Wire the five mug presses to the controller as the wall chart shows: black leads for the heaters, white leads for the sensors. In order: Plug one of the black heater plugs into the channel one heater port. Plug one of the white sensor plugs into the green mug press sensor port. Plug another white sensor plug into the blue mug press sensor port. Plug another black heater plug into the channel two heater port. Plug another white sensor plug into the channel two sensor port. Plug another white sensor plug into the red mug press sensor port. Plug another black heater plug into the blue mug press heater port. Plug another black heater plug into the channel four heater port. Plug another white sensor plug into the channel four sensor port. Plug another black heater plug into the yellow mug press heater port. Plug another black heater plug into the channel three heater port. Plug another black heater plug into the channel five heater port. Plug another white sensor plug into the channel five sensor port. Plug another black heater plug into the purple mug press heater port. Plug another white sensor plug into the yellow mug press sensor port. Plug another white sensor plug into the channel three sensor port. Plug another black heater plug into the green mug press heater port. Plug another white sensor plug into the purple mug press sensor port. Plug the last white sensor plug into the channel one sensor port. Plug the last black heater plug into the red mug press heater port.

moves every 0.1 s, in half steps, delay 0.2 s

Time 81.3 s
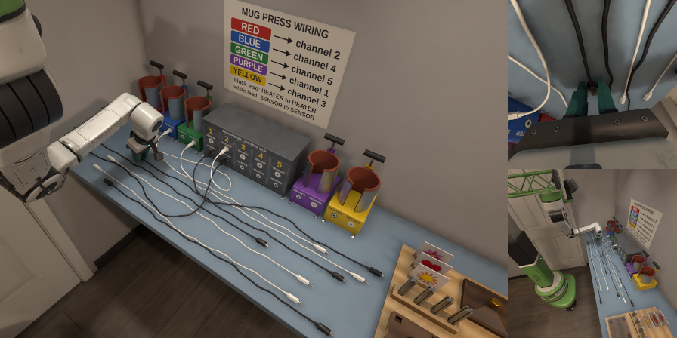C544 R406682449465590524445500417022e377627367

R500500500
hold
hold
R499484502
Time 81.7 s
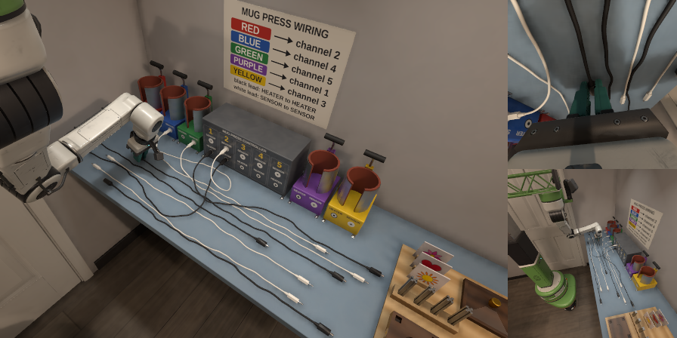C544 R406682449465591523445500417014e377627367

R496468505500504500500
R496452513500522500500
R496446522500540500500e458468509
R496452530500552500500e452460509
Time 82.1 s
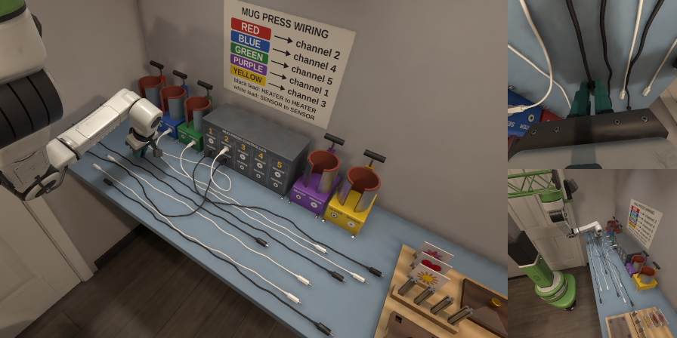C544 R406676450466591526439500421014e375625368

R498466537500558500500e454462510
R501478540501560498500e460464509
R504486538501560498500
R502490538500560500500
